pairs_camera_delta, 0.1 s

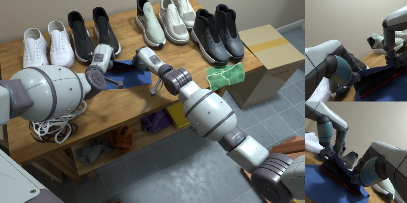R -72 -178 934, -47 -5 88, -39 -89 -25, 0, tips 21 48 155, 29 63 155, 6 60 154. L -188 -186 916, 1 -6 100, 0 100 6, 0, tips 22 -50 154, 31 -64 155, 6 -60 155. Base. Camera 1495, 1 -56 -83

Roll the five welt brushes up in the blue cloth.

R: position x=+0 y=+5 z=+2 rotation rx=+0.4 ry=-0.2 rz=+0.1 thumb thumb_x=+2 thumb_y=+21 thumb_z=-7 index index_x=+0 index_y=-11 index_z=-4 middle middle_x=+0 middle_y=-4 middle_z=-2 | L: position x=+1 y=+4 z=+1 rotation rx=+1.5 ry=+0.1 rz=-0.6 grip=+1 thumb thumb_x=+1 thumb_y=-14 thumb_z=-5 index index_x=-2 index_y=+13 index_z=-5 middle middle_x=+0 middle_y=+4 middle_z=-2 | base forward=+0 left=+0 turn_left=+0.0
